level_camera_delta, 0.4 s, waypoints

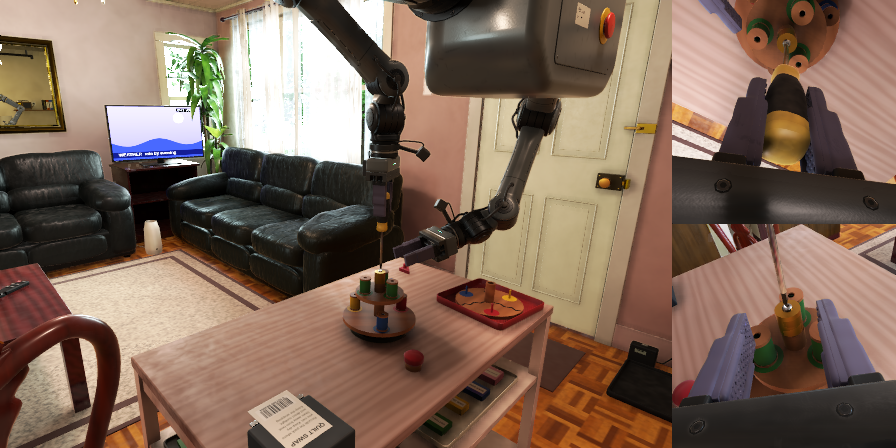R 169 342 955, -91 26 -31, -32 0 95, 47. L 110 222 937, 1 100 1, -43 1 -90, 27. Base. Camera 1330, 0 27 96, 100 -1 0

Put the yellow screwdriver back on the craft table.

R500500500 L499500498500401500491 B500500500
